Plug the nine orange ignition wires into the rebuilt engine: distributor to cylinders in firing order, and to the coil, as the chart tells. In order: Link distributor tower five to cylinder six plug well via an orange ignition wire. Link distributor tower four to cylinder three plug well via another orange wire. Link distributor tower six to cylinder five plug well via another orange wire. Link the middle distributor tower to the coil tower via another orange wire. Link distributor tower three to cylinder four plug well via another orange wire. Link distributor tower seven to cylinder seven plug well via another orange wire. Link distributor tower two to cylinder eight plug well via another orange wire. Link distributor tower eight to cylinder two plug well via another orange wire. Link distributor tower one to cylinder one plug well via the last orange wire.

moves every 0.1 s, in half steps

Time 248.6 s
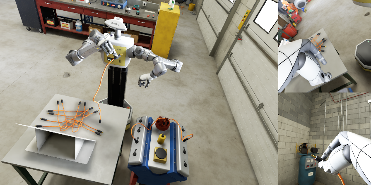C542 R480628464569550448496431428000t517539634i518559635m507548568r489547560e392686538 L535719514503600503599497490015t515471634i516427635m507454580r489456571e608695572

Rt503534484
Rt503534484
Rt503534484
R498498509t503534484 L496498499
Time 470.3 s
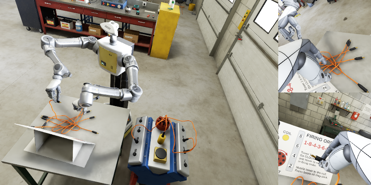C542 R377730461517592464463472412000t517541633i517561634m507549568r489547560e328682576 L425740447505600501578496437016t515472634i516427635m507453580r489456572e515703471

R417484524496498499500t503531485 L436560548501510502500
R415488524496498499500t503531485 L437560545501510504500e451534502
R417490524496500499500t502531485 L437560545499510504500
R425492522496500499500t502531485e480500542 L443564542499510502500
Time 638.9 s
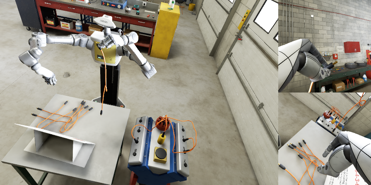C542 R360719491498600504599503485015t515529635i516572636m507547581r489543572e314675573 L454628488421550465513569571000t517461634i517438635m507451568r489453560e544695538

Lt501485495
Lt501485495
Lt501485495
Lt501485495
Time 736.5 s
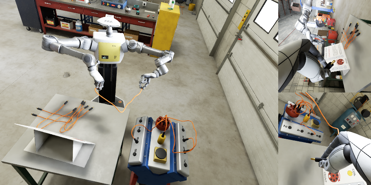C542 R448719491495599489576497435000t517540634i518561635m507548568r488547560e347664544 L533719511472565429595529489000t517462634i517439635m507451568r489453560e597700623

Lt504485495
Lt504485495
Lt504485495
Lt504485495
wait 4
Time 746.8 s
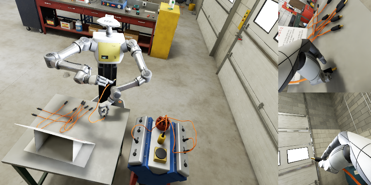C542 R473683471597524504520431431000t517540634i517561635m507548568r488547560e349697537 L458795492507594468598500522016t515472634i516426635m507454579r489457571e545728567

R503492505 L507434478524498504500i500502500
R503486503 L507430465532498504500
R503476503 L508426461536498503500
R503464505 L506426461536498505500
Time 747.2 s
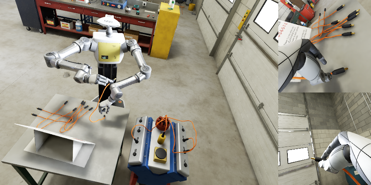C542 R473681470597524504520431430000t517540634i517561635m507548568r488547560e349695537 L460782486505599487597498524016t515472634i516427635m507453580r489457571e539714561

R503454505 L507436469530498505500
R504450507500498500500t506533484i507468482 L505454480521498503500
R504450507 L504476493513498501500
R503452505 L502490499
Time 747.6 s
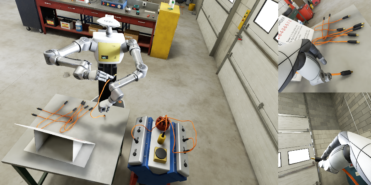C542 R473672471597524505520431430000t517540634i517561635m507548568r488547560e350689537 L460772481502600504597497524016t515472634i516427635m507453580r489457571e530709557

R505458505 L502496501500500500500
R505472505
R503482505
hold
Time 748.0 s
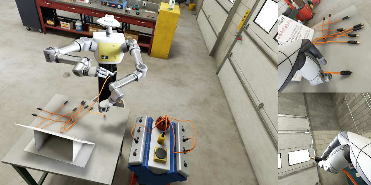C542 R474666470597524505520431430000t517540634i517560635m507548568r488547560e350684537 L460772481502600504597497524016t515472634i516427635m507453580r489457571e529709557

hold
hold
hold
hold
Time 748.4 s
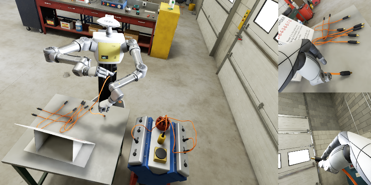C542 R473666470597524505520431430000t517540634i517560635m507548568r488547560e350684537 L460772481502600504597497524016t515472634i516427635m507453580r489457571e529709557

L503498505
L505498505
hold
hold
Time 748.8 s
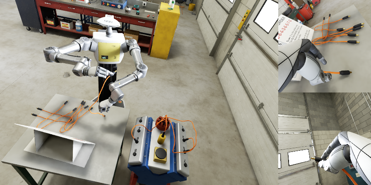C542 R474666470597524505520431430000t517540634i517560635m507548568r488547560e350684537 L461772481502600504597497524016t515472634i516427635m507453580r489457571e530709557

hold
hold
hold
hold
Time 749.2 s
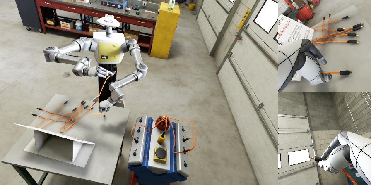C542 R474666470597524505520431430000t517540634i517560635m507548568r488547560e350684537 L461772481502600504597497524016t515472634i516427635m507453580r489457571e530709557

hold
Rt506534483
Rt506534483
Rt506534483
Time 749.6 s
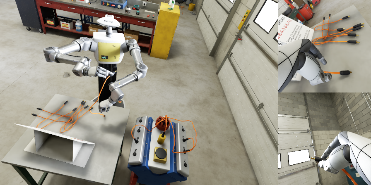C542 R474666470597524505520431430000t517540634i517560635m507548568r488547560e350684537 L461772481502600504597497524016t515472634i516427635m507453580r489457571e530709557

Rt506534483
Rt506533484
hold
hold
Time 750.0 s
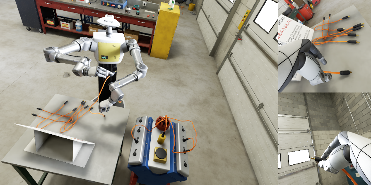C542 R474666470597524505520431430000t517540634i517560635m507548568r488547560e350684537 L461772481502600504597497524016t515472634i516427635m507453580r489457571e530709557

Rt506534483
Rt506534483
Rt506534483
Rt506533483
Rt506533483
Rt506533484
hold
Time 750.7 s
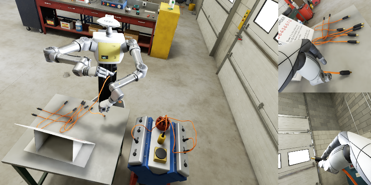C542 R474666470597524505520431430000t517540634i517561635m507548568r488547560e350684537 L461772481502600504597497524016t515472634i516427635m507453580r489457571e530709557

hold
hold
hold
hold
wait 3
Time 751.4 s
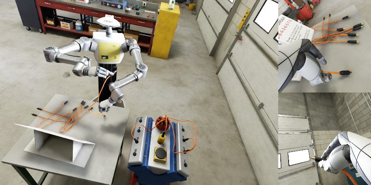C542 R474666470597524505520431430000t517540634i517560635m507548568r488547560e350684537 L461772481502600504597497524016t515472634i516427635m507453580r489457571e530709557

hold
Rt506533484
Rt506533484
Rt506533484
Rt506533484
Rt506533484
Rt506533484
Rt506533484
Rt506533484
Rt506533484
Rt506533484
Rt506533484
Rt506533484
Rt506533484
Rt506533484
Rt506533484
Rt506533484
Rt506533484
Rt506533484
Rt506533484
Rt506533484
Rt506533484
Rt506533484
Rt506533484
Rt506533484
Rt506533484
Rt506533484
Rt506533484
Rt506533484
Rt506533484
Rt506533484
Rt506533484
Rt506533484
Rt506533484
R506496509498498501500t506533484 L502498506498500501500
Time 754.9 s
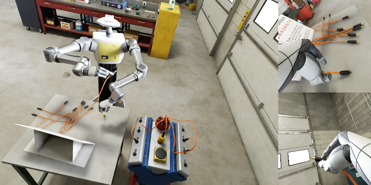C542 R474666470597524505520431431000t517540634i517560635m507548568r488547560e350684537 L461772481502600504597497524016t515472634i516427635m507453580r489457571e530709557

R507498511496492501500t506533484 L503498512496502499500
R505500513495486503500t506533484e531614477 L506500517489504497500
R499502513491482504500t506533484e550632479 L508504523483506496500
R497500519488482503500t506533484e548606485 L508506529479506497500
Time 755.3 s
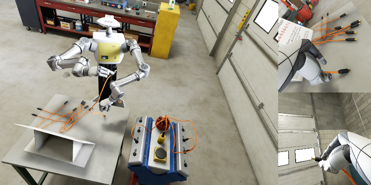C542 R474666473595527514529428437000t517540634i517560635m507548568r488547560e355701534 L462773484504600495598497521016t515472634i516427635m507453580r489457571e535709559

R495502522492492500500t506533484e524562496 L508504531479508497500
R500500525498502499500t506533484e493510504 L507506527483506498500
R505498526503510497500t506533484e466456511 L505502519487504499500
R511498526505512497500t506533484e457388517 L503500512492502500500e507506502
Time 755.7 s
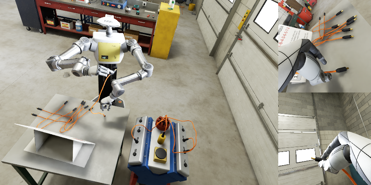C542 R473667476596525511527428436000t517540634i517560635m507548568r488547560e353703536 L463774488505598483598498518016t515472634i516427635m507453580r489457571e543709562

R504500522507512496500t506533484e461356525 L502500508496502499500
R496500516508512498500t506533484e478370526 L502500508
R494502510506510498500t506533484e494418518
R497500505t506533484e503466505
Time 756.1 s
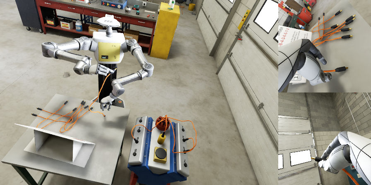C542 R473667478597522505519430431000t517540634i517560635m507548568r488547560e346676541 L463774489506598482598497518016t515472634i516427635m507453580r489457571e544709562

R501500502t506533484e504496499
R502498501501500502500t506533484e503506497
R503498503t506533484e507508494
R503496505501500502500t506533484e507508494
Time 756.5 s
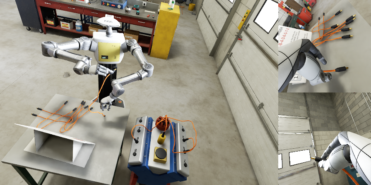C542 R473667478597523505520431431000t517540634i517561635m507548568r488547560e346675541 L463774488506598482598497518016t515472634i516427635m507453580r489457571e544709562

Rt506533484
R502498506t506533484
Rt506533484
Rt506533484
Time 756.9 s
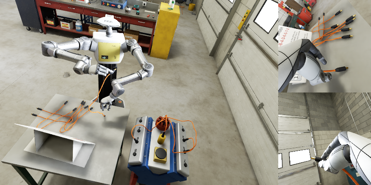C542 R472667478597523505520431431000t517540634i517561635m507548568r488547560e346675541 L463774488506598482598497518016t515472634i516427635m507453580r489457571e544709562

Rt506533484
Rt506533484
Rt506533484
Rt506533484
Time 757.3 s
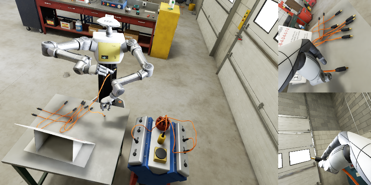C542 R472667478597523505520431431000t517540634i517561635m507548568r488547560e346675541 L463774488506598482598497518016t515472634i516427635m507453580r489457571e544709562

Rt506533484
Rt506533484
Rt506533484
Rt506533484
Rt506533484
Rt506533484
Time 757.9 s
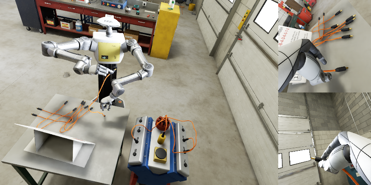C542 R472667478597523505520431431000t517540634i517561635m507548568r488547560e346675541 L463774488506598482598497518016t515472634i516427635m507453580r489457571e544709562

Rt506533484 L501502504
Rt506533484 L498512507
Rt506533484 L495526512498502501500
Rt506533484 L492542517
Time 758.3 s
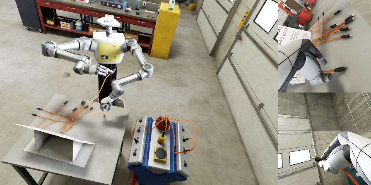C542 R472667478597523505520431431000t517540634i517561635m507548568r488547560e346675541 L462777489506598482598497517016t515472634i516427635m507453580r489457571e544711563

Rt506533484 L492552517498504501500e490530501
Rt506533484 L490556517498504501500
Rt505533484 L494552510
Rt505533484 L497548503498502501500
